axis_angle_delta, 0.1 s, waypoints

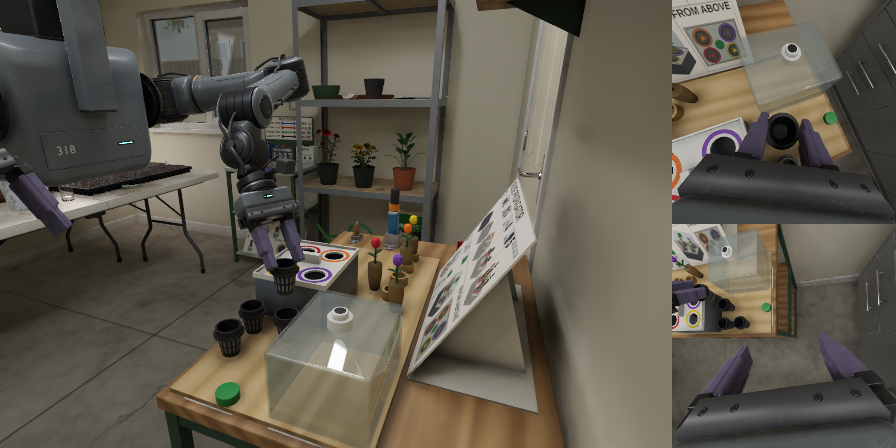R 383 -334 286, 44 21 -87, 16 -98 -15, 94. L 546 -44 176, 51 -29 -81, -49 -87 0, 43. Base. Camera 850 -554 436, -36 88 -32, 93 38 0

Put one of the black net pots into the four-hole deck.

right position: 0.0 0.0 0.0
left position: 0.4 4.8 0.8; rotation: 0.13 0.04 0.99 4.6; gripper: 3.4
base: 0.0 0.0 0.0
